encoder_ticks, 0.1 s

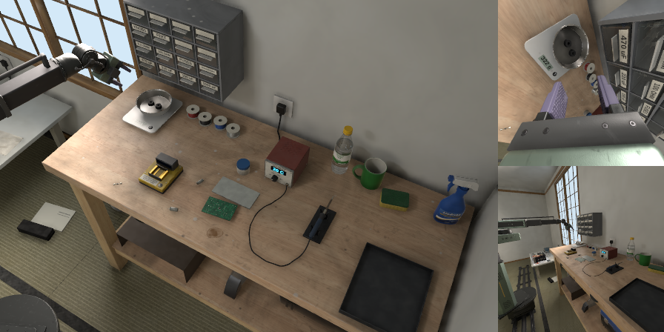R joints 38 153 179 0 -53 -90, 712 -522 1138, 47 -37 -80, 63 -49 60, 52. Torso joints 814. Base. Camera -571 -1095 2186, 64 5 -76, 8 -100 0
2483,153,179,2047,1446,1023,52,814,0,0,2048

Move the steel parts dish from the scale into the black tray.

2483,152,178,2047,1458,1023,52,786,0,0,2048
